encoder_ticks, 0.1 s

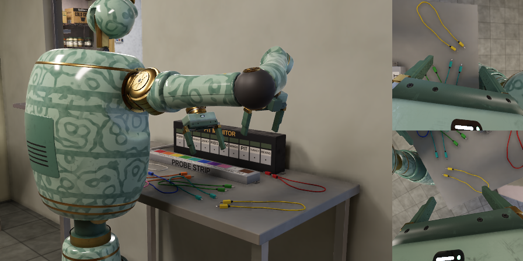R joints 151 86 -132 119 145 -106 -12, 376 -367 1082, 6 29 -95, 98 -21 -1, 110. L joints 93 3 -91 99 107 -69 14, 360 -165 994, -9 -49 -86, -98 18 0, 110. Torso joints 328. Base. Camera -671 -1167 1311, 69 71 -18, 72 -70 0
3771,3027,550,3397,3695,845,1915,110,3105,2082,1008,3173,3263,1261,2203,110,328,0,0,2048

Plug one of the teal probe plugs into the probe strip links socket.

3772,3028,551,3399,3695,844,1918,110,3105,2084,1008,3177,3261,1261,2205,110,328,6,-10,2051
